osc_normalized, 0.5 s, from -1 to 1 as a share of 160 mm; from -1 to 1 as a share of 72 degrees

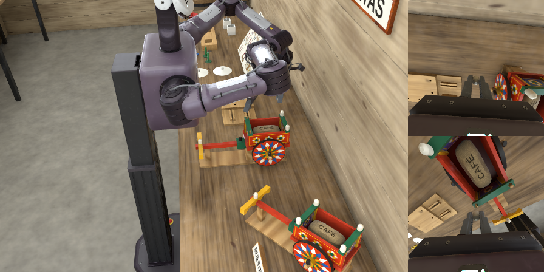R 338 98 232, -23 12 -97, -49 -87 0, 15. L 500 224 182, 0 0 -100, 1 -100 0, 15. Base. Camera 138 -1238 1153, 1 79 -62, 100 -5 -5

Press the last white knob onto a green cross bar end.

[0.001, -0.016, 0.001, 0.000, 0.000, 0.000, 0.99, 0.001, -0.017, 0.006, 0.000, 0.000, 0.000, 1.00, 0.000, 0.000, 0.000]
